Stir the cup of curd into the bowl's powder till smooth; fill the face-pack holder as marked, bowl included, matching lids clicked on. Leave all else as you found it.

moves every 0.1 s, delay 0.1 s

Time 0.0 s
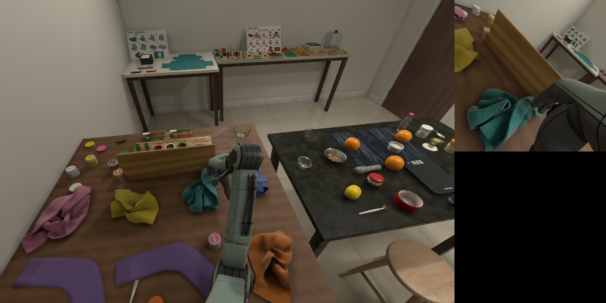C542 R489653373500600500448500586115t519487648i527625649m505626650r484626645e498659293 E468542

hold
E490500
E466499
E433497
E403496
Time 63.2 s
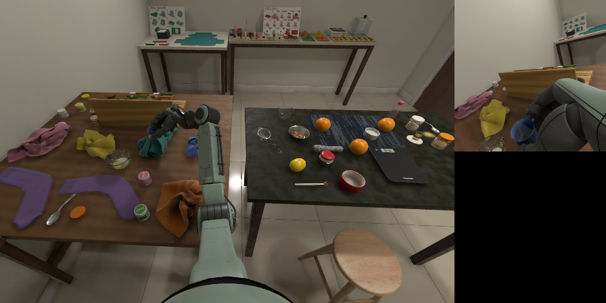C544 R425630413420557481476500597031t520528649i532579650m508578650r487551567e487639319 E500544

R552496512499513500500
R552498514500513500500
R552499515500513500500
R551499514500513500500
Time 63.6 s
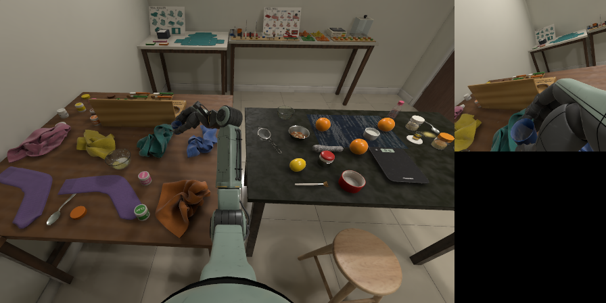C544 R449628419418557497497500600031t520528649i532579650m508578650r487551567e496642317 E500544

R551500513500513499500
R551500512500513499500
R551500511500514500500
R551500509500514500500
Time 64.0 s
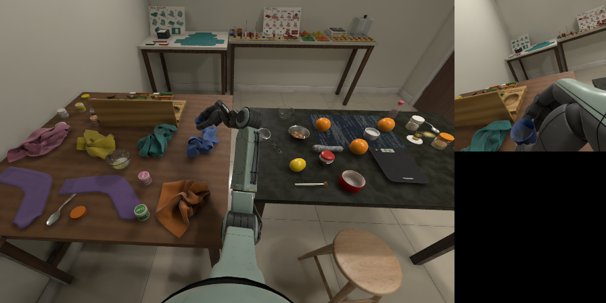C544 R472628426419557514517500599031t520528649i532579650m508578650r487551567e505643315 E500544

R552500507500514500500
R553500506500514500500
R552500503500513499500
R552500501500513499500
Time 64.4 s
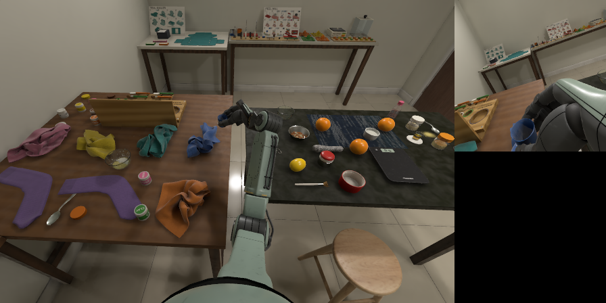C544 R496628429424557531538501593031t520528649i532579650m508578650r487551567e512645313 E500544

R552500500500514500500
R552500499500514500500
R552500497500513500500
R552500495500513500500
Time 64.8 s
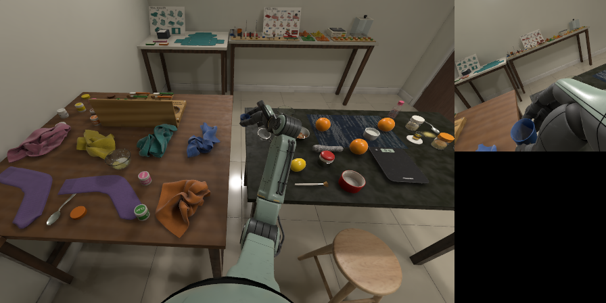C544 R520628430432557545556501583031t520528649i532579650m508578650r487551567e519645310 E500544

R552500493500513499500
R551500492500513499500
R551500491500514500500
R551500489500514500500
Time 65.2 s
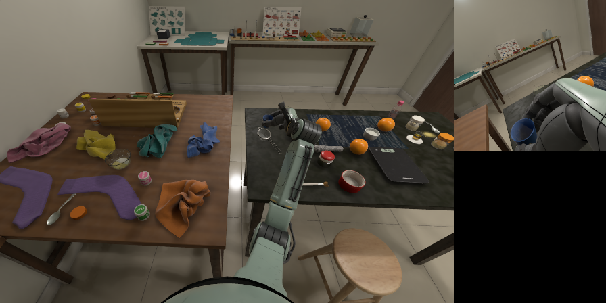C544 R544628427442557558571500570031t520528649i532579650m508578650r487551567e525646306 E500544

R550500487500513499500
R549500486500513499500
R549500484500513500500
R549500482500513500500
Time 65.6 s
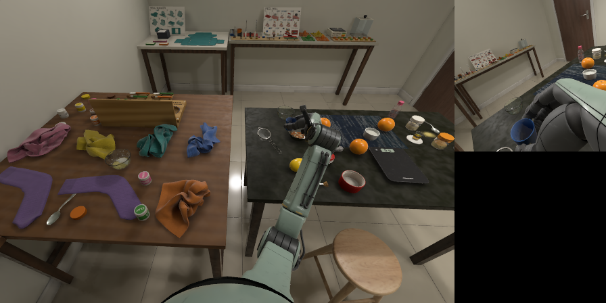C544 R567628421455557569584500554031t520528649i532579650m508578650r487551567e530647303 E500544

R549499481500514500500
R548499479500514500500
R546500478500513499500
R546501477500513499500
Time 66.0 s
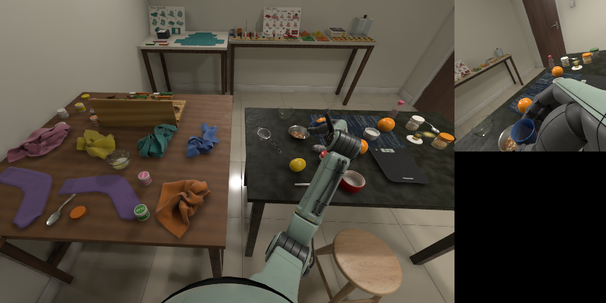C544 R590628412470557577593500536031t520528649i532579650m508578650r487551567e536647299 E500544

R546500475500513500500
R545500474500513500500
R544501473500513500500
R544502473500513500500
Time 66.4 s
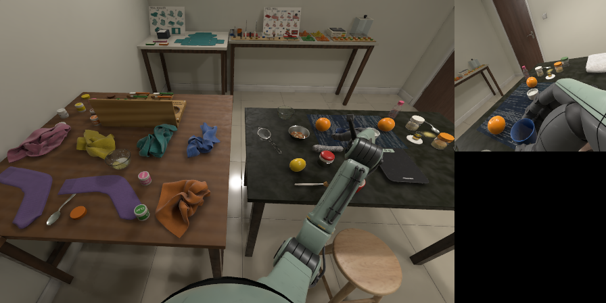C544 R611628401486557581599500517031t520528649i532579650m508578650r487551567e541647295 E500544

R544504473499513499500t503514497i498490497
R544507474499512499500
R544511476500512500500
R542513478500511500500
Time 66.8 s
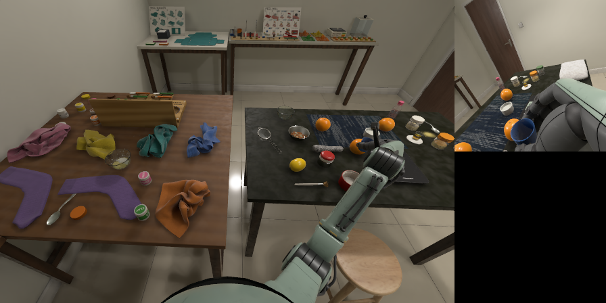C544 R632630389501557582600500498031t521528649i531579650m508578650r487551567e546646291 E500544

R526510486500507500500
hold
R499500500
hold
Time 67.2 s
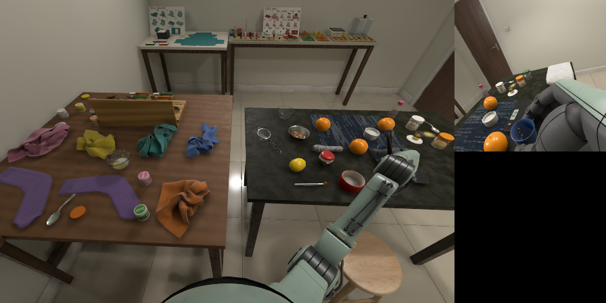C544 R641634384508557582599501490031t521528649i531579650m508578650r487551567e548645289 E500544

hold
hold
R518510491500505500500
R537519483500509500500
